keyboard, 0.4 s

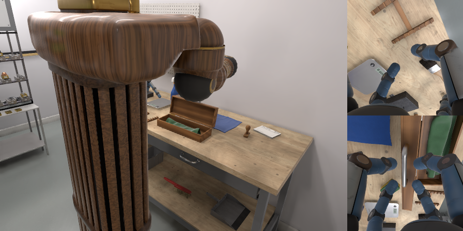R 162 492 1496, 0 100 0, -99 0 -13, 49, tips 0 -34 179, 35 0 179, 0 34 179, -34 0 179. L -209 550 1628, 0 100 0, -50 0 -87, 38, tips 0 29 179, 146 0 158, 0 -29 179, -145 0 159. Base. Camera 724, 1 40 92, 100 -3 0

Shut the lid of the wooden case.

R> d1 f21
